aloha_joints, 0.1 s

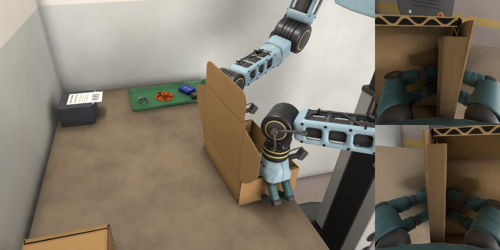R joints 10 4 -33 77 9 -89 -64, 377 -101 -2, -9 -5 -99, -9 100 -4, 24, tips 19 -18 107, 19 22 111, -19 23 108, -19 -16 107. L joints 12 23 -50 89 25 -80 -39, 356 122 -2, -1 0 -100, -11 99 0, 4, tips 19 15 108, 19 -5 107, -19 -6 108, -19 14 108. Torso joints 818. Base. Camera 666 578 554, -19 -81 -55, -97 23 -1
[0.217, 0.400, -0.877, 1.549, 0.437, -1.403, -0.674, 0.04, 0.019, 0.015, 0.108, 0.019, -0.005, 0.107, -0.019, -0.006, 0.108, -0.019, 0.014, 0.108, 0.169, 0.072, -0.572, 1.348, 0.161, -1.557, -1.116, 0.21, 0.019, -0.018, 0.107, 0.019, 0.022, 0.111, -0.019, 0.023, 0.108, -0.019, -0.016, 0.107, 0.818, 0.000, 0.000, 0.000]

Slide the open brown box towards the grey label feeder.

[0.222, 0.394, -0.878, 1.545, 0.440, -1.407, -0.675, 0.00, 0.019, 0.012, 0.106, 0.019, 0.001, 0.103, -0.019, 0.000, 0.104, -0.019, 0.005, 0.101, 0.186, 0.057, -0.581, 1.288, 0.155, -1.546, -1.117, 0.21, 0.019, -0.018, 0.109, 0.019, 0.018, 0.109, -0.019, 0.020, 0.109, -0.019, -0.018, 0.109, 0.817, 0.000, 0.000, 0.000]
